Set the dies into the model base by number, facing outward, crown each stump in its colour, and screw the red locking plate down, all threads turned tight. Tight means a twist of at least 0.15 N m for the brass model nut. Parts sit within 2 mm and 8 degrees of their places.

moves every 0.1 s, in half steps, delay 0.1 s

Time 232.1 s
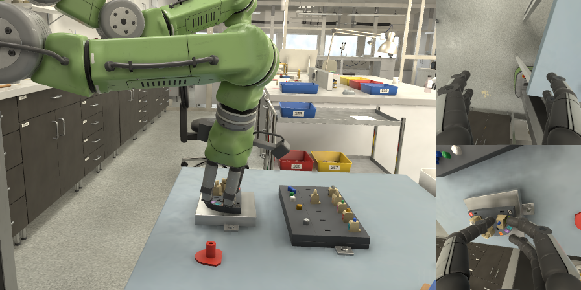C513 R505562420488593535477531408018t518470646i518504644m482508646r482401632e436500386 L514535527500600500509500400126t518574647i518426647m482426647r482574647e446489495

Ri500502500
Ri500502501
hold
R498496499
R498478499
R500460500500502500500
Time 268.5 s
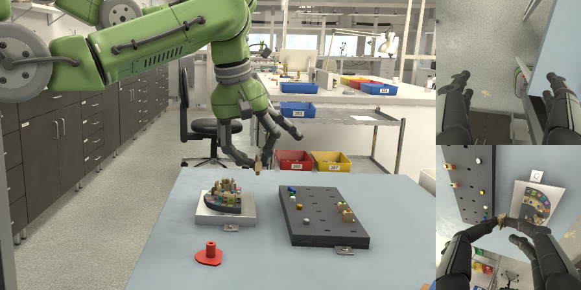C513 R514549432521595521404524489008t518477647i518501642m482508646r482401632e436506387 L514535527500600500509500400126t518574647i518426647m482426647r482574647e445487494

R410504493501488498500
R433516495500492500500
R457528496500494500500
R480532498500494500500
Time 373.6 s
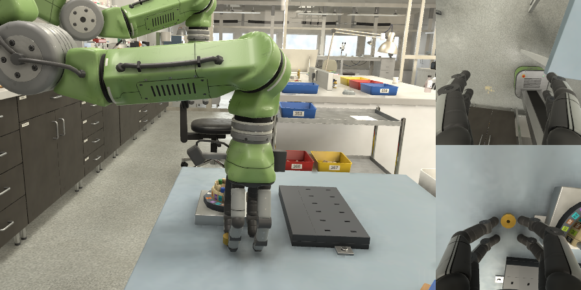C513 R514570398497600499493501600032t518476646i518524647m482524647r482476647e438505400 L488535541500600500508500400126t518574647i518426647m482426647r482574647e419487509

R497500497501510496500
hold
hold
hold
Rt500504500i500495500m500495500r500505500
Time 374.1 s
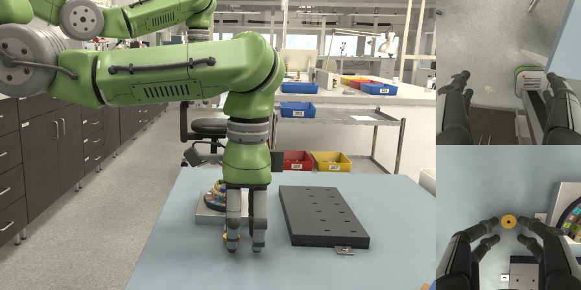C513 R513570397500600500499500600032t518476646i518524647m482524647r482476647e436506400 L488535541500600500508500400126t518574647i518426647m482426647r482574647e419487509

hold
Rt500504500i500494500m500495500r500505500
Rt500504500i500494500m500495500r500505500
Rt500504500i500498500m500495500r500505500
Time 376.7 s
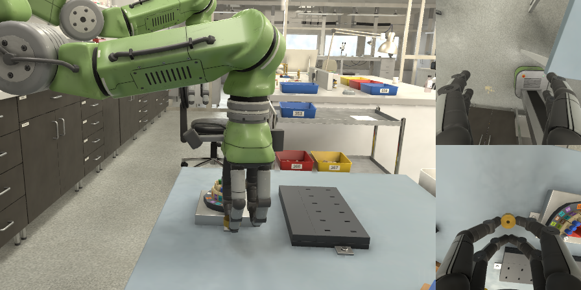C513 R513561398500600500479500598020t518482646i518518646m482505646r482495646e436505400 L488535541500600500508500400126t518574647i518426647m482426647r482574647e419487509

R493454531500416500500
R490462541500416500500
R490472551501416498500
R489484555500416500500
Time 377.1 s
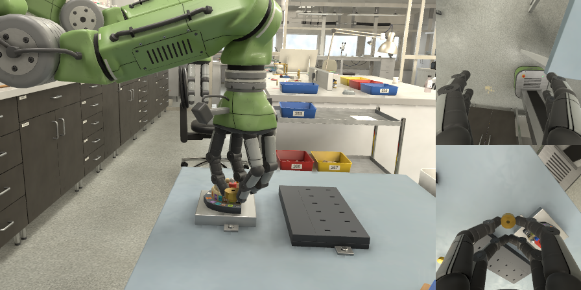C513 R512552404501600500428500569020t518482646i518518646m482505646r482495646e436503402 L488535541500600500508500400126t518574647i518426647m482426647r482574647e419487509

R488492557500416500500
R489496555500416500500
R487500554501416498500
R485500552501418498500
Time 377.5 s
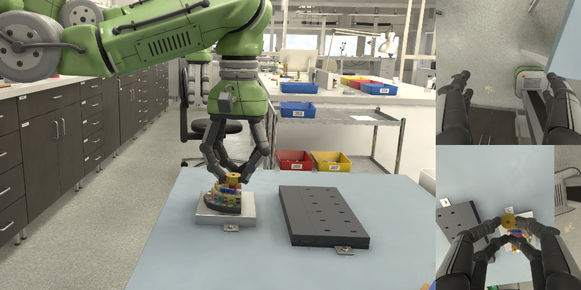C513 R510550416501600500401501517020t518482646i518518646m482505646r482495646e435502405 L488535541500600500508500400126t518574647i518426647m482426647r482574647e419487509

R486498550501418498500
R487498546500418500500
R490500543500420500500
R491502539500426500500
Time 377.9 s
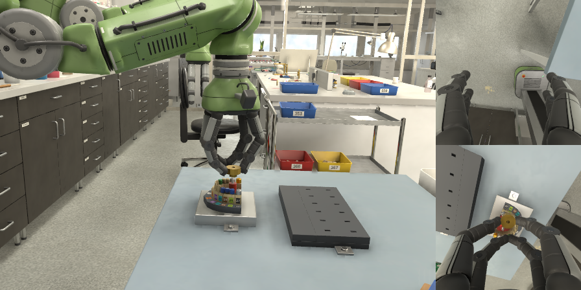C513 R508550426501600500409501459020t518482646i518518646m482505646r482495646e433501408 L488535541500600500508500400126t518574647i518426647m482426647r482574647e419487509

R494506529500446500500
R496508515502468501500
R496506505502486499500
hold
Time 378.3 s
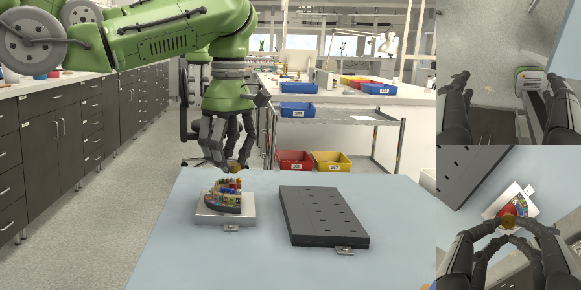C513 R507551433501600501432501427020t518482646i518518646m482505646r482495646e434500409 L488535541500600500508500400126t518574647i518426647m482426647r482574647e419487509

hold
R499498498500500500500
hold
hold
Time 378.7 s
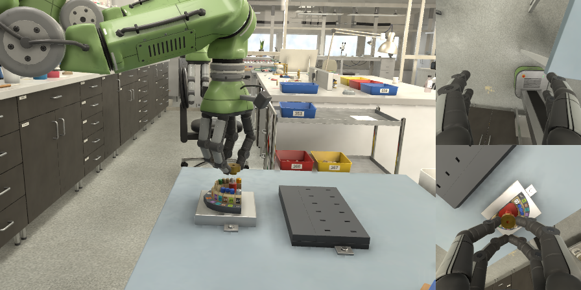C513 R507551433501600501433502426020t518482646i518518646m482505646r482495646e433500409 L488535541500600500508500400126t518574647i518426647m482426647r482574647e419487509

R498498499
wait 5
R498502499
R498508499
R498508499
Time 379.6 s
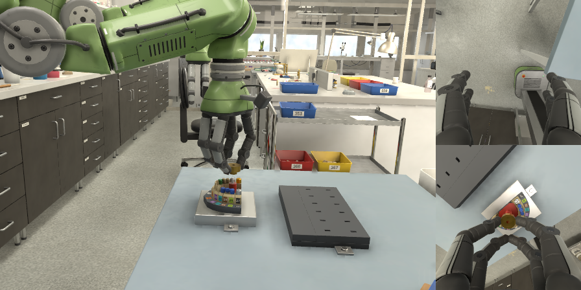C513 R507552433501600501433502426020t518482646i518518646m482505646r482495646e433500409 L488535541500600500508500400126t518574647i518426647m482426647r482574647e419487509

R498506499
R498506499
R498508499
R498508499
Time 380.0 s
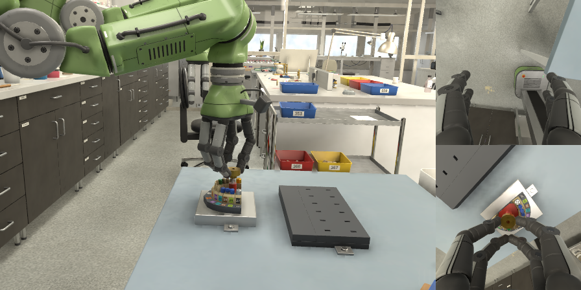C513 R507553433501600501433502426020t518482646i518518646m482505646r482495646e433501409 L488535541500600500508500400126t518574647i518426647m482426647r482574647e419487509

R497506497
R499504498
R498502499
R498500499
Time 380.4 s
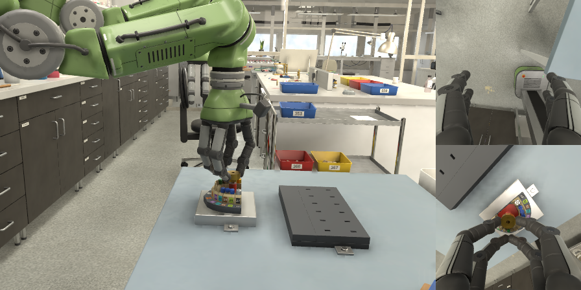C513 R507555433501600501433502426020t518482646i518518646m482505646r482495646e433501409 L488535541500600500508500400126t518574647i518426647m482426647r482574647e419487509

hold
hold
R501500502500528500500
R505500505500558500500
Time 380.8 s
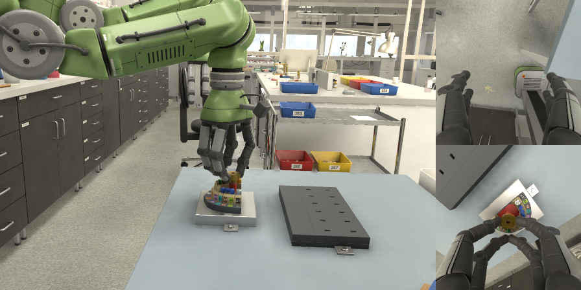C513 R507555433501600501432502426020t518482646i518518646m482505646r482495646e433501409 L488535541500600500508500400126t518574647i518426647m482426647r482574647e419487509

R509500505500584500500
R513500506500602500500
R516500502500612500500
R516500501500614500500
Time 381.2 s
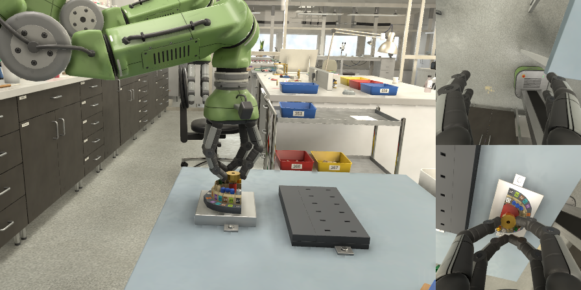C513 R509555434502600500402502480019t518483646i518518646m482505646r482495646e435502410 L488535541500600500508500400126t518574647i518426647m482426647r482574647e419487509

R516500496500614500500
R515500492500614500500
R513500489500614500500
R510500486501614498500
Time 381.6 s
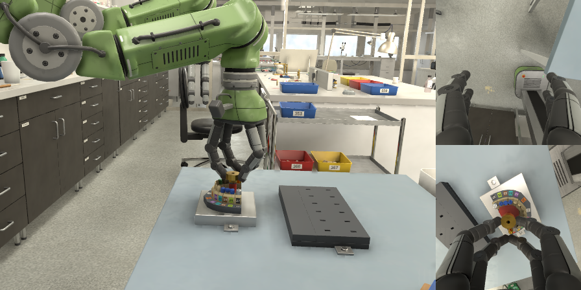C513 R513555434501600499418501557019t518483646i518518646m482505646r482495646e439502411 L488535541500600500508500400126t518574647i518426647m482426647r482574647e419487509

R509500484501614498500
R505500483500614500500
R501500482500614500500
R499500481500614500500
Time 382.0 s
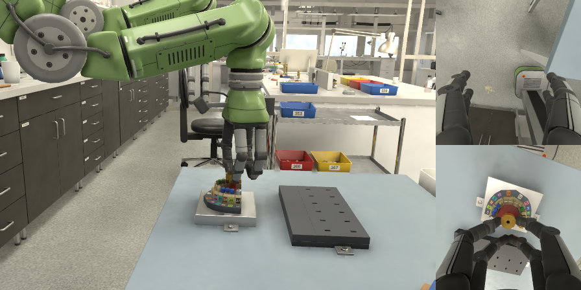C513 R515555431500600498484502599019t518482646i518518646m482505646r482495646e441502411 L488535541500600500508500400126t518574647i518426647m482426647r482574647e419487509

R495500482500612500500
R492500483500612500500
R488500484501614498500
R485500485501614498500
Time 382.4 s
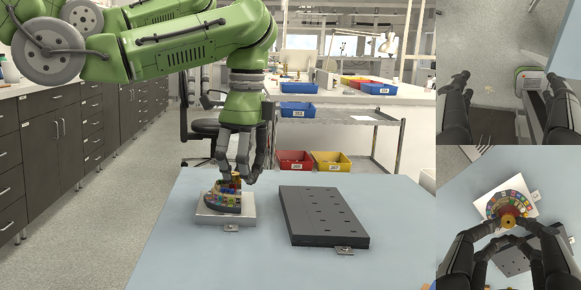C513 R514555427499600499559502581019t518482646i518518646m482505646r482495646e440503410 L488535541500600500508500400126t518574647i518426647m482426647r482574647e419487509

R482500489500614500500
R481500493500614500500
R480500496500614500500
R482500499500610500500
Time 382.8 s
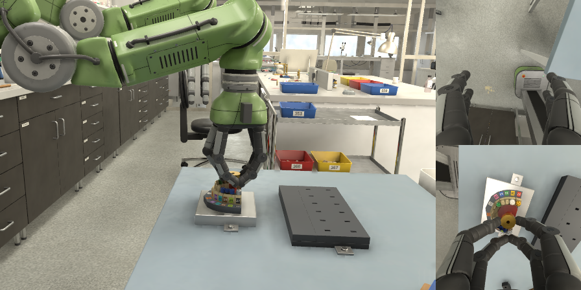C513 R511555426499600500599501513019t518482646i518518646m482505646r482495646e438505408 L488535541500600500508500400126t518574647i518426647m482426647r482574647e419487509

R485500502500592500500
R487500503500568500500
R493500502500538500500
hold
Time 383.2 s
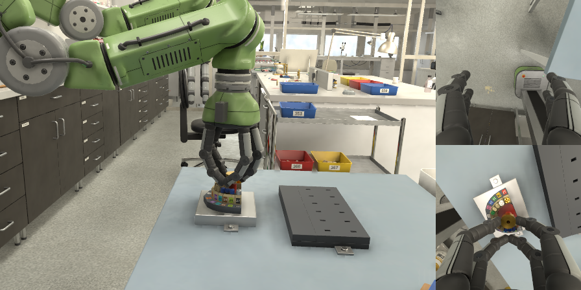C513 R508555426499600500589501455019t518483646i518518646m482505646r482495646e435507408 L488535541500600500508500400126t518574647i518426647m482426647r482574647e419487509

R498500499500502500500
hold
Rt500510496i500484494m500487493r500513493
Rt500503499i500495498m500495498r500505498
Rt500499500i500501500m500501500r500499500
Rt500499500i500501500m500501500r500499500
Rt500498500i500502500m500502500r500498500
Rt500498500i500502500m500502500r500498500
Rt500494500i500506500m500507500r500493500
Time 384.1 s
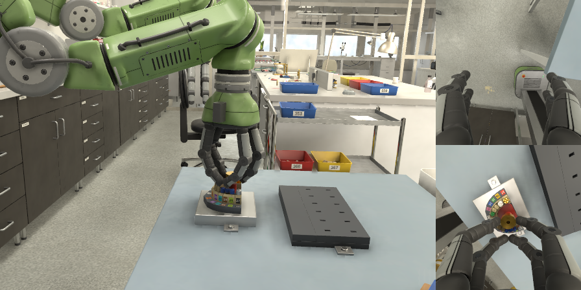C513 R508556426499600500588501453024t518480647i518520646m482508646r482492646e435507408 L488535541500600500508500400126t518574647i518426647m482426647r482574647e419487509

Rm500513500r500487500
Rt500498500i500503500m500513500r500487500
Rt500502500i500499500
R499498498500496500500i500497500r500495501
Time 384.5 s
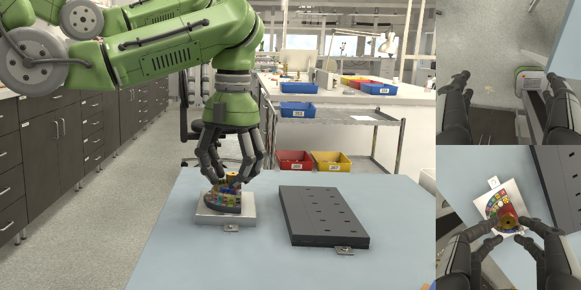C513 R508556426499600500588501453034t518475647i518525646m482519646r482481646e435507408 L488535541500600500508500400126t518574647i518426647m482426647r482574647e419487509

R501498496500474500500
R507498496501444498500
R511498497501412498500
R515496498501388498500
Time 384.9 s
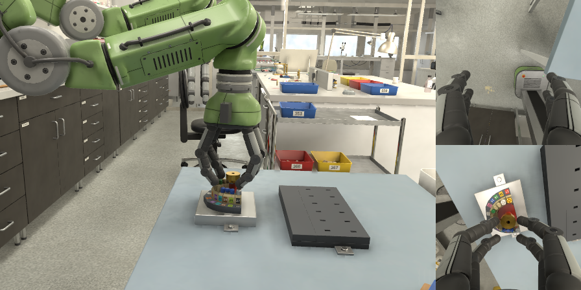C513 R509555426499600500598501478029t518478647i518522646m482522646r482477647e435507408 L488535541500600500508500400126t518574647i518426647m482426647r482574647e419487509

R516496502501378498500
R517498507501374498500
R514500510500374500500
R511498512500374500500
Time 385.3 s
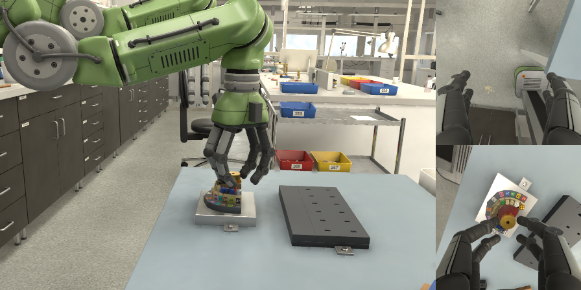C513 R513555427500600500580500560029t518478647i518522646m482522646r482477647e438505408 L488535541500600500508500400126t518574647i518426647m482426647r482574647e419487509

R508498515500374500500
R506498516501374498500
R499498518501376498500
R495498517500376500500
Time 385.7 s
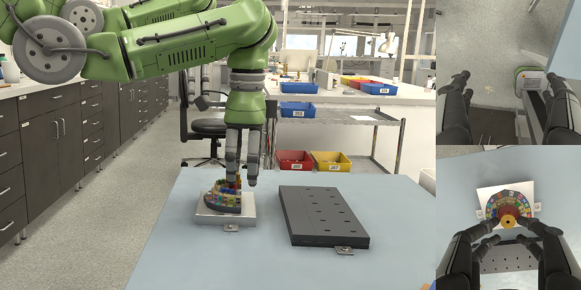C513 R515555430500600500504500600029t518478647i518522646m482522646r482477647e441503410 L488535541500600500508500400126t518574647i518426647m482426647r482574647e419487509

R491498516500374500500
R487498515500374500500
R484498512500374500500
R481500509500374500500
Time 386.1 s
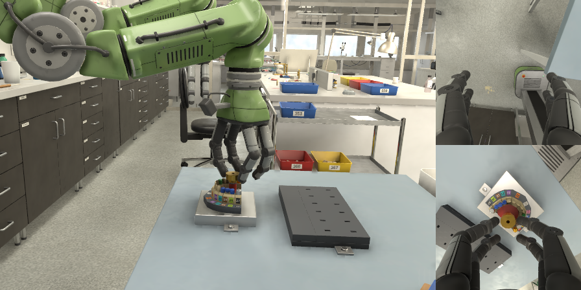C513 R513555433500600500425500567029t518478647i518522646m482522646r482477647e440502411 L488535541500600500508500400126t518574647i518426647m482426647r482574647e419487509

R480500505500374500500
R479500500500374500500
R480498496502374501500
R479498492502374501500
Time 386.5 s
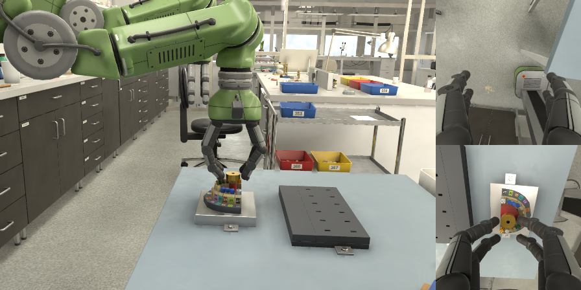C513 R509555434500600500401500484029t518478647i518522646m482522646r482477647e437501411 L488535541500600500508500400126t518574647i518426647m482426647r482574647e419487509

R482498489500374500500
R483500485500374500500
R488500482500374500500
R491500481500376500500e491498493
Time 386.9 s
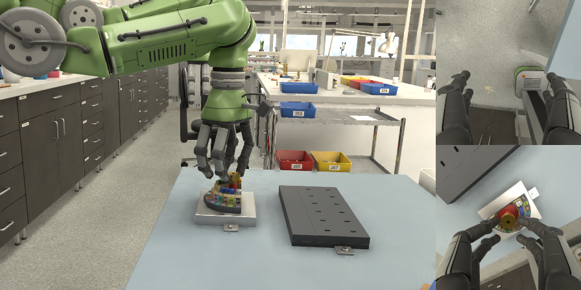C513 R506555432500600500450500413029t518478647i518522646m482522646r482477647e433500409 L488535541500600500508500400126t518574647i518426647m482426647r482574647e419487509

R495498480500374500500e495498495
R499498481500378500500
R502498484500400500500
R503500488500428500500
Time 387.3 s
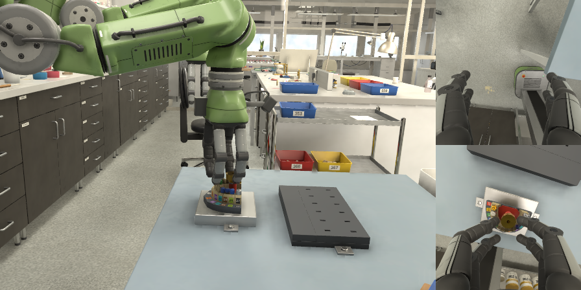C513 R506555429500600500534500406029t518478647i518522646m482522646r482477647e432499408 L488535541500600500508500400126t518574647i518426647m482426647r482574647e419487509

R502498494500462500500
R499498498500486500500
hold
hold
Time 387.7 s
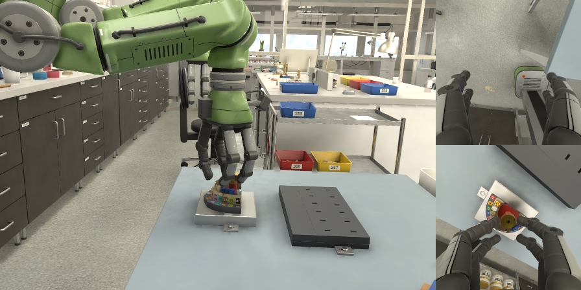C513 R506555428500600500555500417029t518478647i518522646m482522646r482477647e432499408 L488535541500600500508500400126t518574647i518426647m482426647r482574647e419487509

Rt500503500i500498500m500498501r500503500
Rt500505500i500496500m500496501r500506500
Rt500505500i500496500m500496500
Rt500505500i500496500m500494500r500506500
Rt500505498i500494498m500493497r500507497
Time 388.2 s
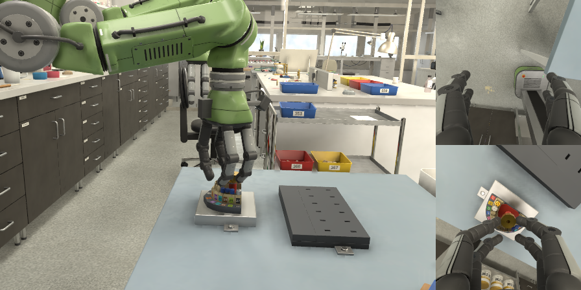C513 R506555428500600500555500417023t518481647i518520647m482519647r482482647e432499408 L488535541500600500508500400126t518574647i518426647m482426647r482574647e419487509

Rt500514494i500480492m500480492r500519492
Rt500523489i500468484m500470484r500529484
Rt500525488i500465481m500472484r500528484
Rt500526488i500464481
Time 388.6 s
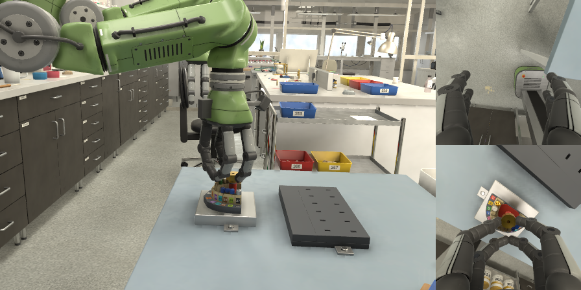C513 R506555428500600500555500417019t518483646i518518646m482505642r482495642e432499408 L488535541500600500508500400126t518574647i518426647m482426647r482574647e419487509

Rt501525488i500466482m500479488r500522488e502512501 Le502498501
Rt501524489i500467483m500480489r500520489
Rt500523489i500468484m500481489r500519489
Rt500522490i500469485m500482490r500518490
Rr500517490
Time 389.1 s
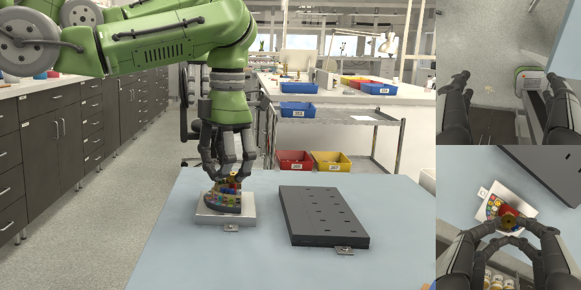C513 R506555428500600500555500417019t519483646i518518646m482505642r482495642e432500408 L488535541500600500508500400126t518574647i518426647m482426647r482574647e419487509

Rt500521490i500470486m500483491r500517491
Ri500471486
Rt500521491m500484492
R498500499500510500500i500471487r500516491
R497498503500534500500t500520491
R496498507501564498500i500472487r500515492
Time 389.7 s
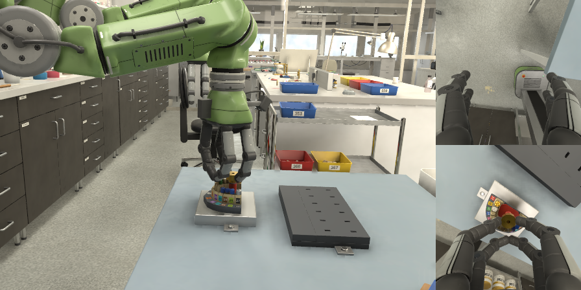C513 R506555428500600500551500414019t518483646i518518646m482506642r482495642e432500408 L488535541500600500508500400126t518574647i518426647m482426647r482574647e419487509

R494500513501592498500
R498500516500610500500m500485492
R499500516500618500500t500519492i500473488
R504498516500618500500
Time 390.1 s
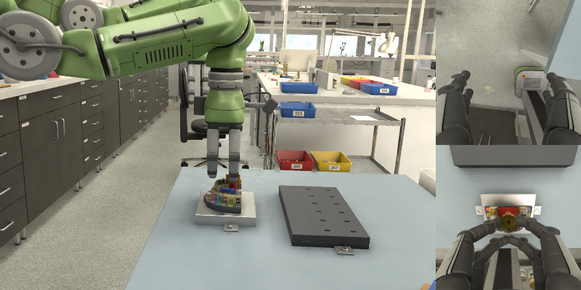C513 R506555431500600500487500401019t518483646i518518646m482506642r482495642e432502408 L488535541500600500508500400126t518574647i518426647m482426647r482574647e419487509

R506500514500620500500
R509500511500620500500m500486493r500514493
R512500510501618498500
R513500506500618500500i500474488
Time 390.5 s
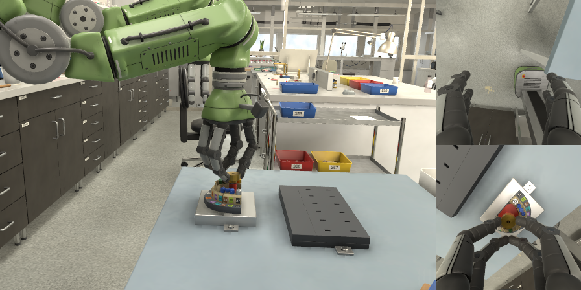C513 R508555434500600500418500443019t518483646i518518646m482506642r482495642e435503410 L488535541500600500508500400126t518574647i518426647m482426647r482574647e419487509

R516498502500618500500
R515500498500618500500r500513493
R514500496501620498500
R513500491500618500500
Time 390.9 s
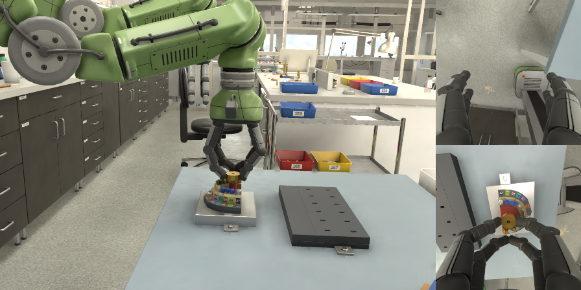C513 R511555434500600500403500523019t518483646i518518646m482506642r482495643e438503411 L488535541500600500508500400126t518574647i518426647m482426647r482574647e419487509

R512498489500618500500
R510500486500618500500
R507500483501620498500
R503498482500620500500t501518492i500475489m500487493
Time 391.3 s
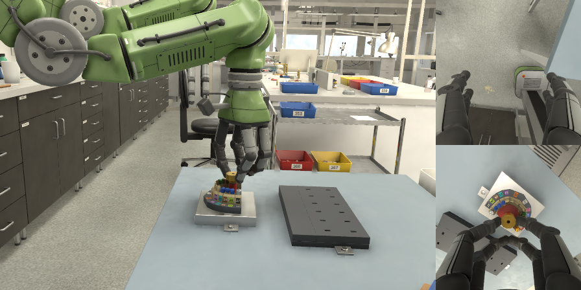C513 R514555432500600500451500587019t518483646i518518646m482506642r482495643e440504411 L488535541500600500508500400126t518574647i518426647m482426647r482574647e419487509

R499500481500618500500
R497500482500618500500
R492500483500618500500
R488500484500618500500
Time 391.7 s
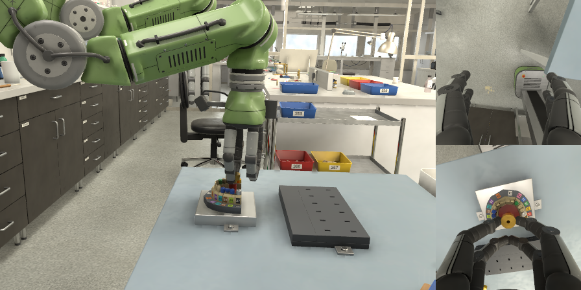C513 R514555428500600500533501595019t519483646i518518646m482506642r482495643e441504410 L488535541500600500508500400126t518574647i518426647m482426647r482574647e419487509

R485500485500618500500
R484500489500618500500
R481500493500618500500
R480500496500618500500
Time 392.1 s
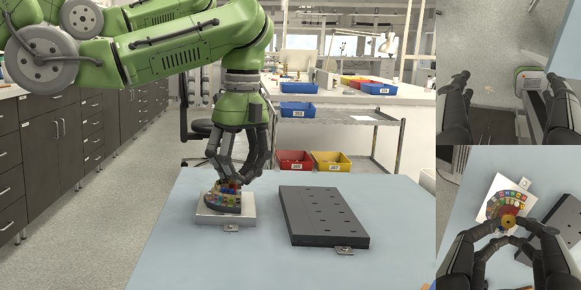C513 R512555426499600500592500539019t519483646i518518646m482506642r482495643e439506408 L488535541500600500508500400126t518574647i518426647m482426647r482574647e419487509

R479500500500618500500
R481500503500610500500
R484498504500590500500
R489496501498560501500t500519492i501474489m500486493r500514493
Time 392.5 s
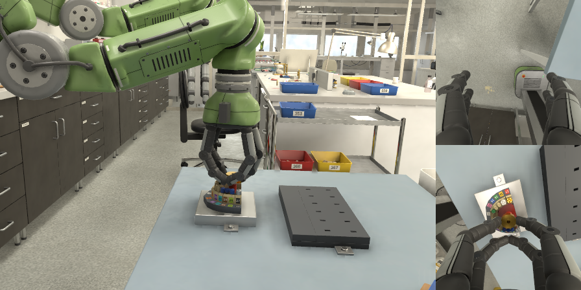C513 R508555426500600500593500462019t519483646i518518646m482506642r482495643e435508408 L488535541500600500508500400126t518574647i518426647m482426647r482574647e419487509

R494496500499530502500
hold
hold
hold
